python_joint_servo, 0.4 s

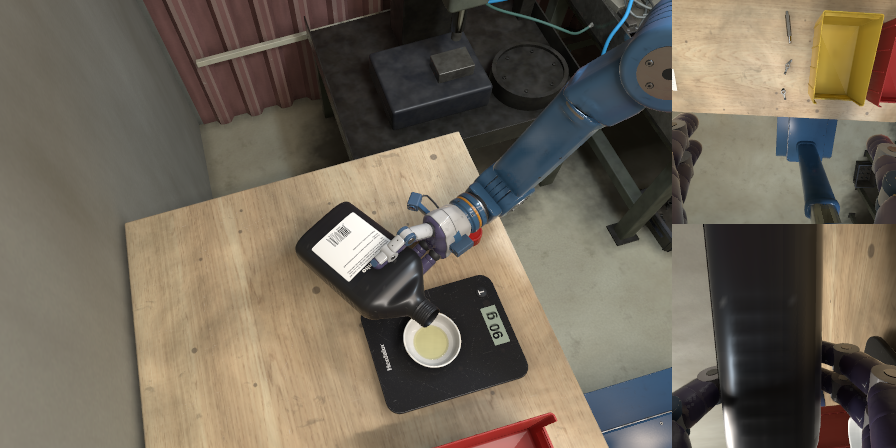R joints 105 51 84 -73 75 -163, 633 -444 106, 94 35 -1, -4 10 -99, 49, tips 0 -40 145, 12 26 146, -12 26 146. L joints 162 0 73 0 -87 90, 548 224 459, 0 0 -100, 0 -100 0, 126, tips 0 75 145, 12 -74 147, -12 -74 147. Torso joints 824. Camera 716 -166 838, -5 -46 -89, -96 26 -8
right.servo_j([1.827, 0.887, 1.464, -1.276, 1.309, -2.847])
right.gripper.move(0.049)
right.move_thumb(0.000, -0.040, 0.145)
right.move_index(0.012, 0.026, 0.146)
right.move_middle(-0.012, 0.026, 0.146)
left.servo_j([2.824, 0.000, 1.282, 0.000, -1.526, 1.571])
left.gripper.move(0.126)
left.move_thumb(0.000, 0.075, 0.145)
left.move_index(0.012, -0.074, 0.147)
left.move_middle(-0.012, -0.074, 0.147)
torso.move(0.824)

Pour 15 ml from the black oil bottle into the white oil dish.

right.servo_j([1.844, 0.897, 1.476, -1.288, 1.296, -2.868])
right.gripper.move(0.035)
right.move_thumb(0.000, -0.008, 0.136)
right.move_index(0.012, -0.001, 0.137)
right.move_middle(-0.012, -0.001, 0.137)
left.servo_j([2.829, 0.002, 1.288, -0.001, -1.524, 1.570])
